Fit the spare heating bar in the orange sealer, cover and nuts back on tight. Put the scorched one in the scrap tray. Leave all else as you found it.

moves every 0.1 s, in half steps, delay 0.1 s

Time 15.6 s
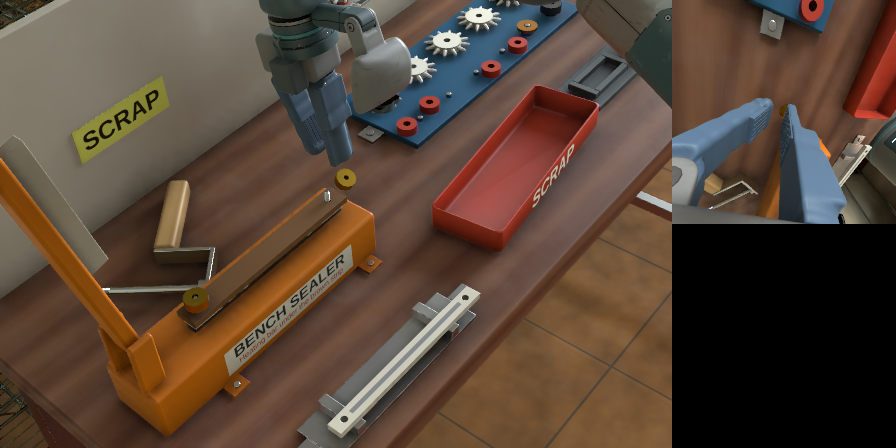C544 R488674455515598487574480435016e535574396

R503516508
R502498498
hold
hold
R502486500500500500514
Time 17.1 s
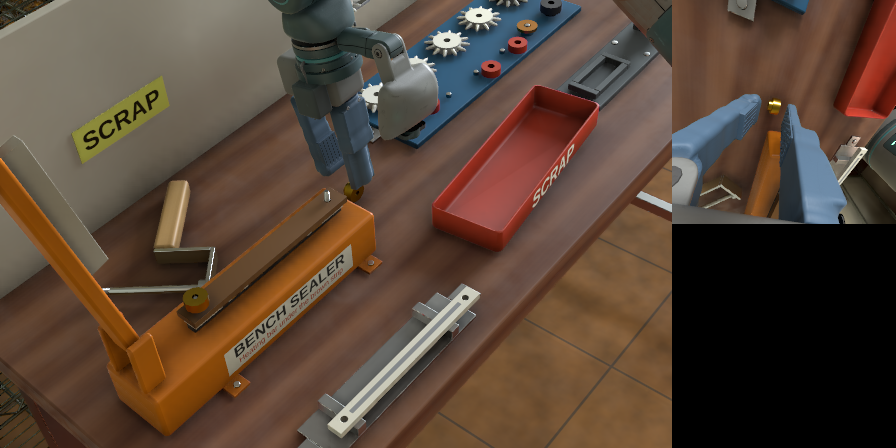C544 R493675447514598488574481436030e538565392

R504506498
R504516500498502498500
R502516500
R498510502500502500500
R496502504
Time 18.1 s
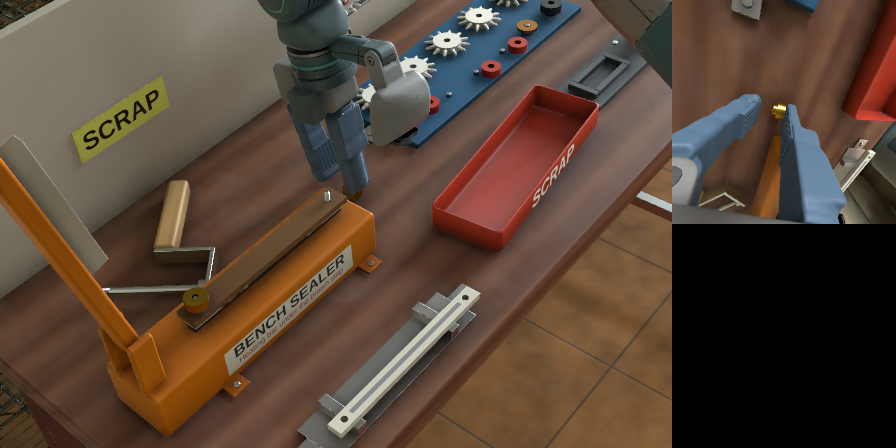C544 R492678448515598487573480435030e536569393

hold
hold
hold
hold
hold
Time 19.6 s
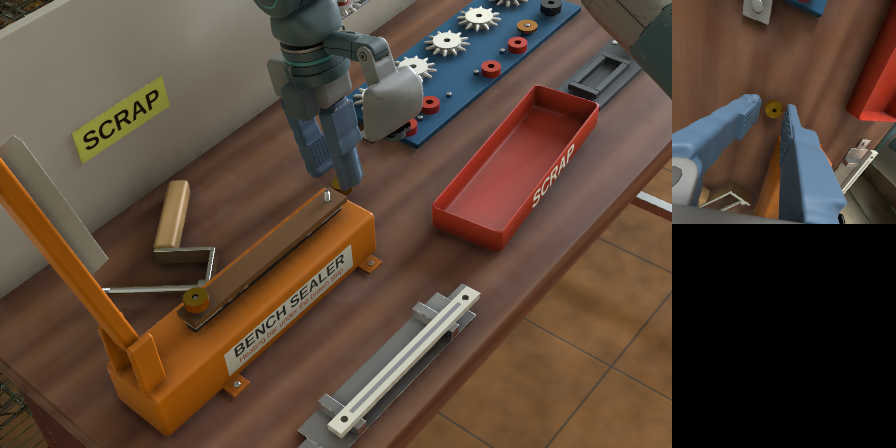C544 R490678449515598487573480435030e536570394

hold
hold
hold
R504504498
R504512500500498500500
R504518500
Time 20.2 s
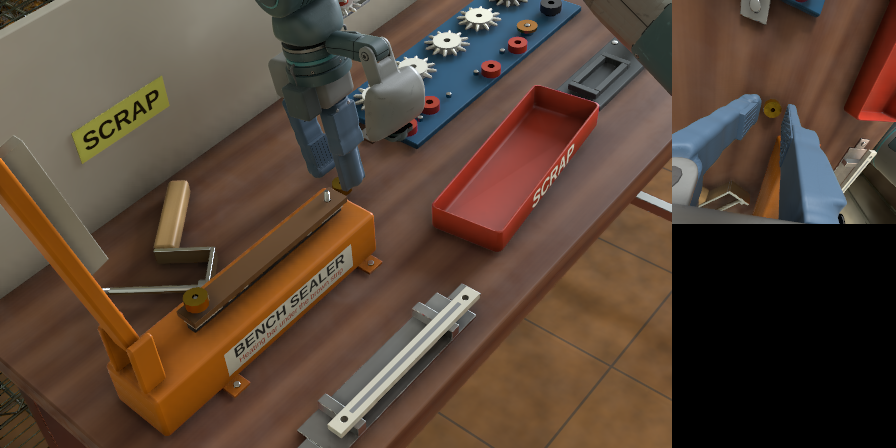C544 R490678449515598487573480435030e536570394

R502518500
R502512500
R500506500
hold
R502500498
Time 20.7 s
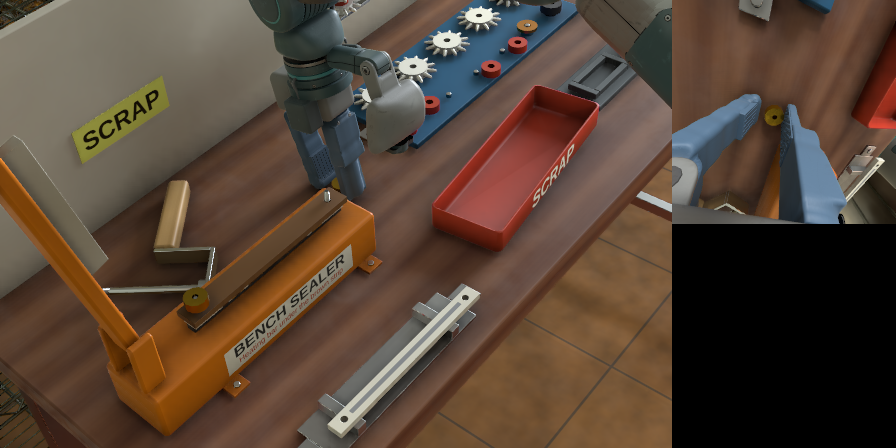C544 R490682450515598487574480436030e535573395

hold
hold
R504498498500500502488
hold
R504498498500500500500
R502496500
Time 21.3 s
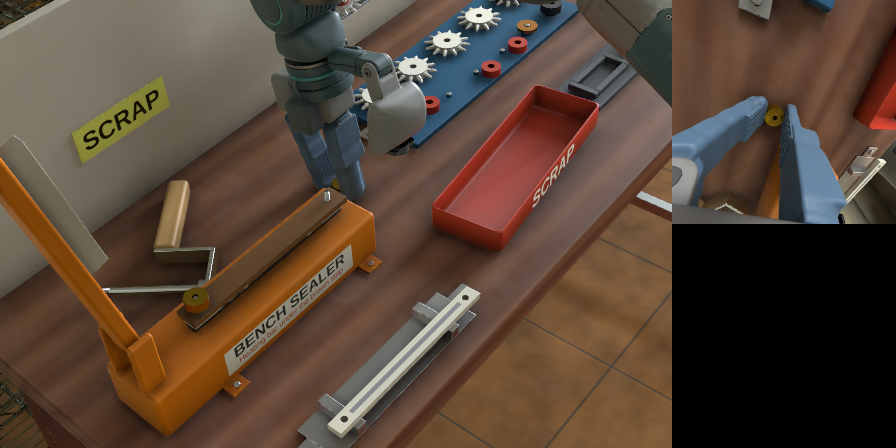C544 R490683449514598487574481436022e535572395

hold
R502494500500500500493
R502490500500500500504
R499484508
R496480520
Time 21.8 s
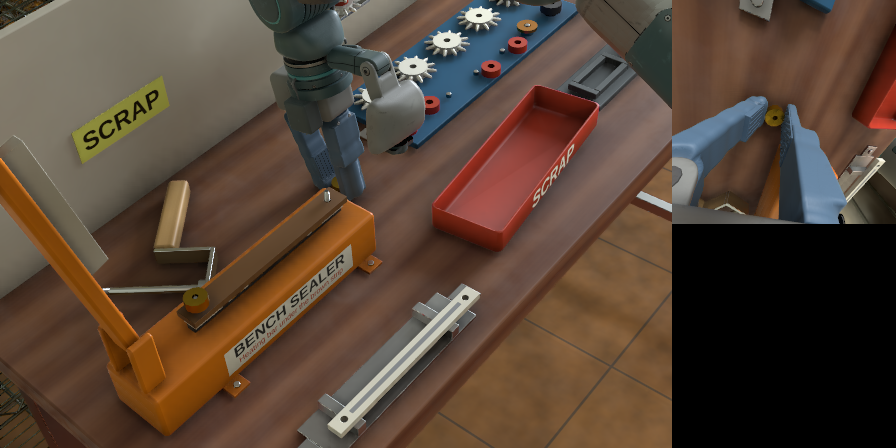C544 R490682450515598487574480436022e535572395

R493486533
R490498541
R491508533
R495512516
R500510504
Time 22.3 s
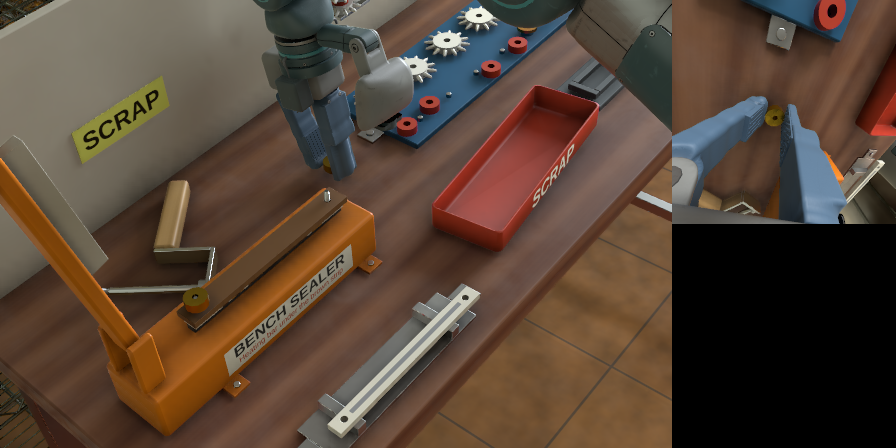C544 R488681457515598487574480436022e534580399

R504504500502500502500
R504502498
hold
hold
hold
R502498500500500500510
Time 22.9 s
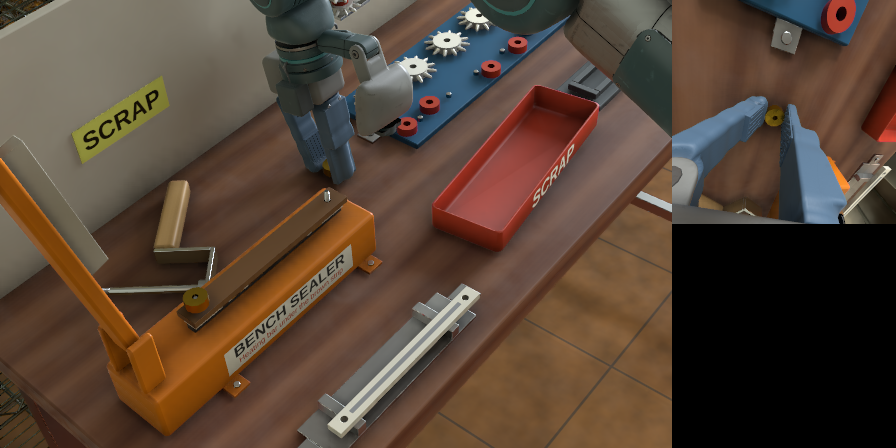C544 R487683458514598487574481436022e534581399

hold
hold
hold
R502498500
R502486500
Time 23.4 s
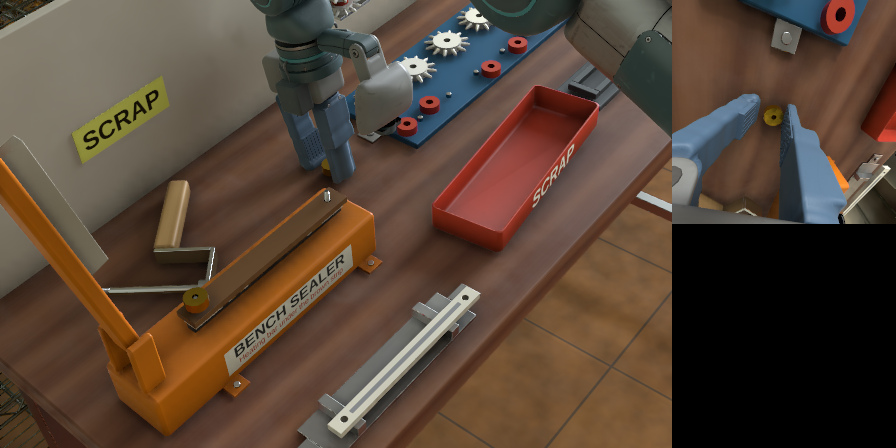C544 R488682458514598487574481436031e534581399

R500470496
R492444475500506500500
R484424451500512500500
R474418434500516500500
R469426426500516500500
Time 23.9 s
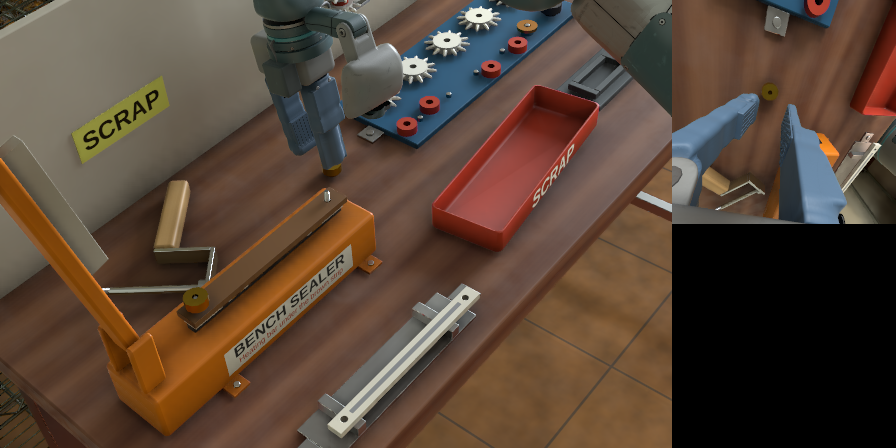C544 R484669450513598487569481431032e534570393

R467438421500518500500
R464448415500520500500
R464460409498522500500
R461470405498522500500
R461480403498522500500
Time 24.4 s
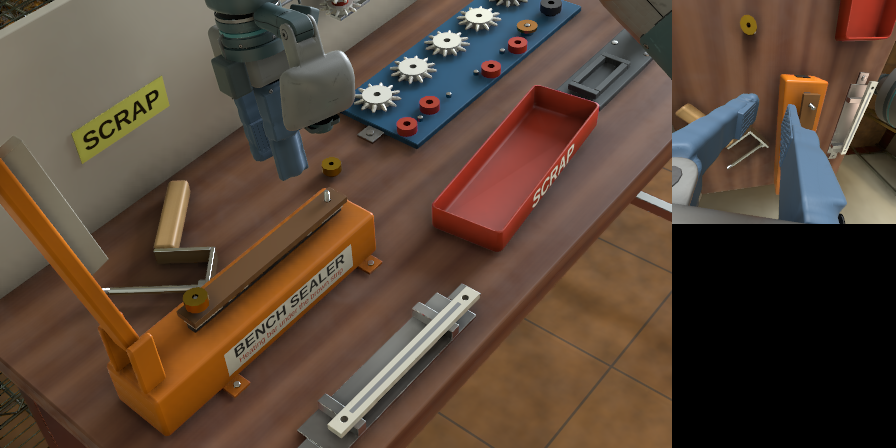C544 R474658428511598485556481419032e533558380

R459488401500522500500
R459492401500522500500
R459492401500524500500
R461494403498524500500
R461496403498522502500
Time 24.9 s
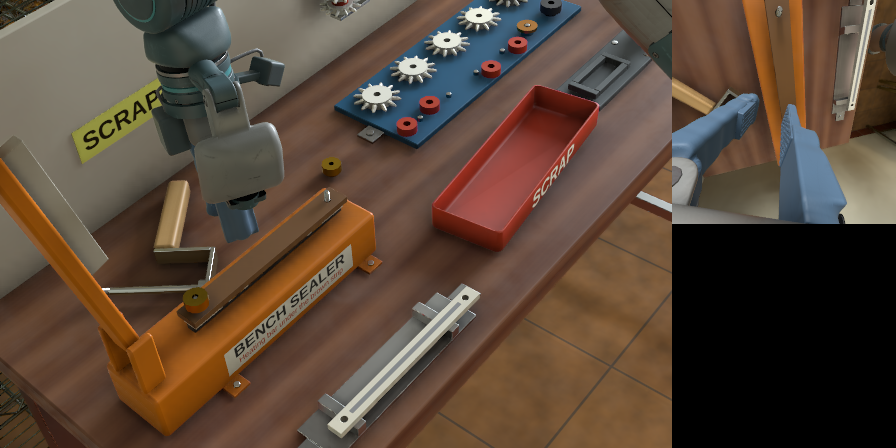C544 R463656403508598483538481410032e530552368

R464504411498520502500
R469510424500518500500
R482522453500512500500
R494530482
R504526498
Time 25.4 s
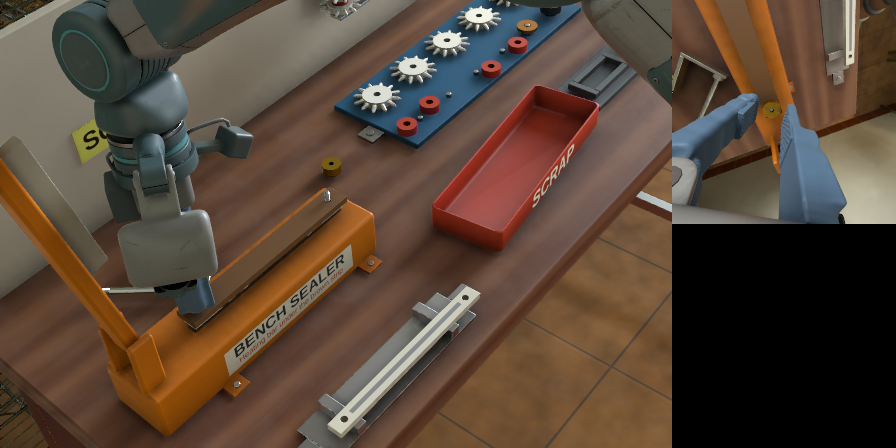C544 R457659388506598482527481405032e527551361

R504514500
hold
hold
hold
hold
R502498504500500500479
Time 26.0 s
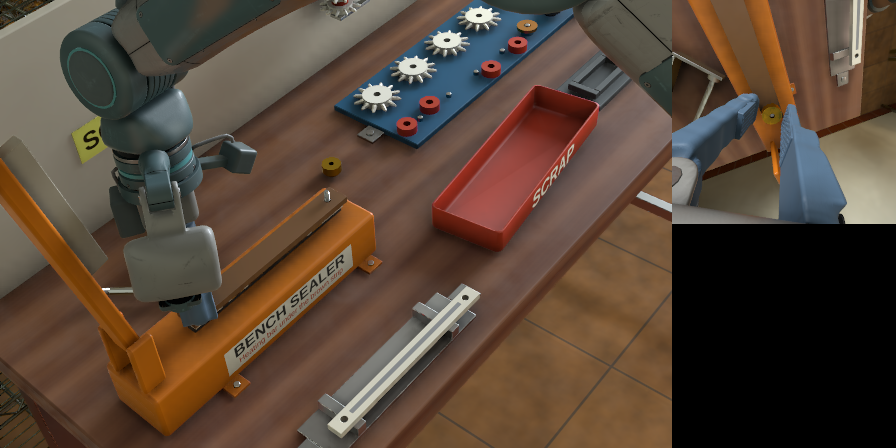C544 R457663388506598482527481406032e526552362

R501498506
hold
R502498500498496502500
R504498500500482502500
R506498501500468500500
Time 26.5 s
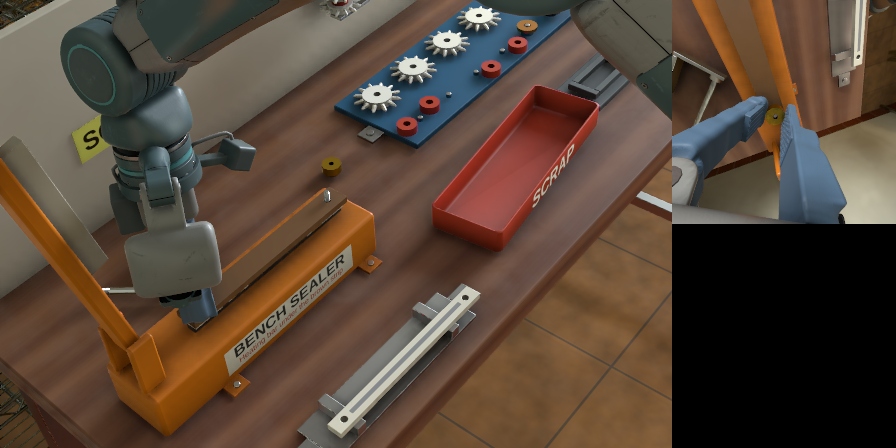C544 R456663389506598481529480406022e526553362

R506498501500460500500
R506498501500458500500
R506498501500458500500
R506498501500460500500
R506498503500460500500
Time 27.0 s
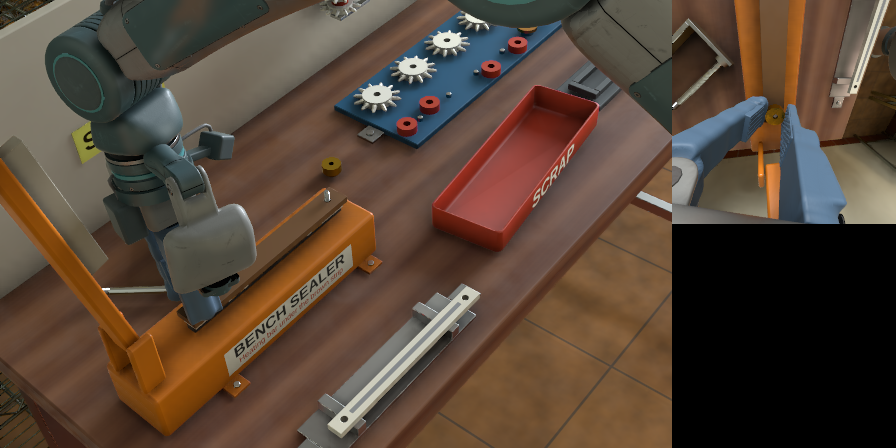C544 R457663389512598485559481421022e524554362

R506498503500462500500
R504498502500476500500
R504498500500490500500
hold
hold
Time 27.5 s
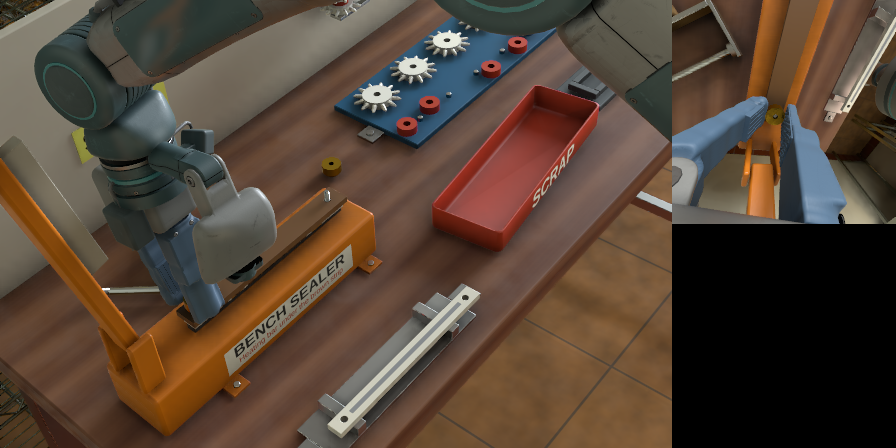C544 R458663390515598488574481436022e524554361

R502498500500500500510
R502498500500500500505
hold
hold
hold
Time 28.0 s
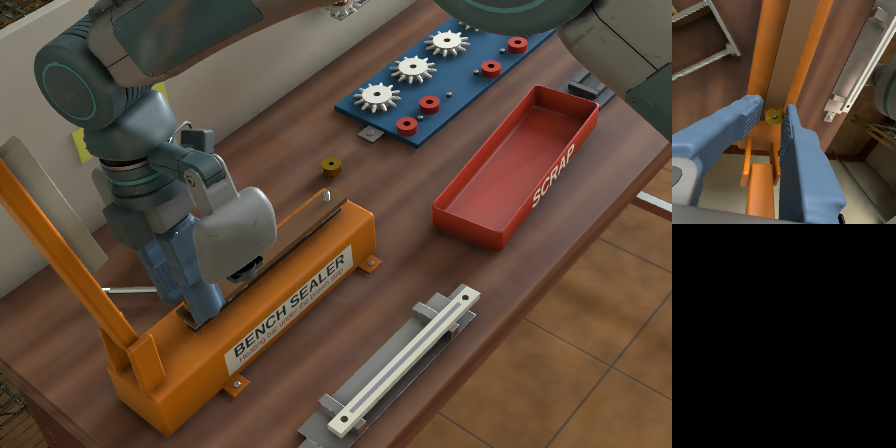C544 R458663390515598488574481436027e523555361

hold
R502498500498500502500
R500496502496500504500
R501494506494500505500
R512494519497502506500
R525494532497502506500
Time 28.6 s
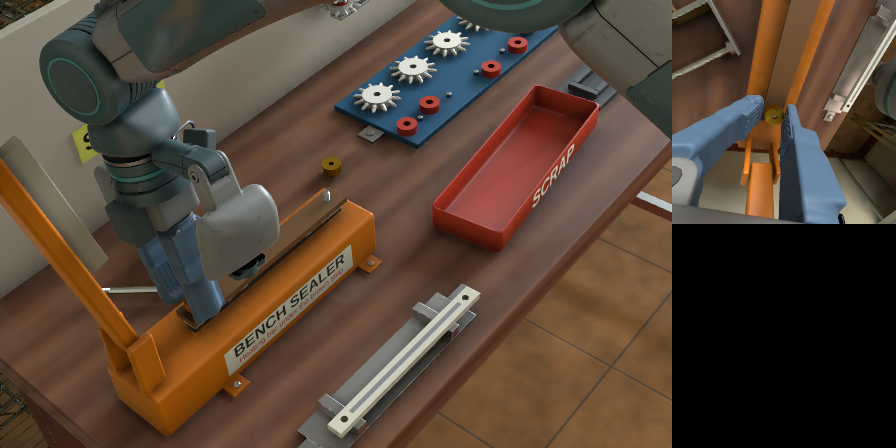C544 R458663390513598484575480437027e524554362

R528494526
R518494500
R484494457
R456494436
R454498454
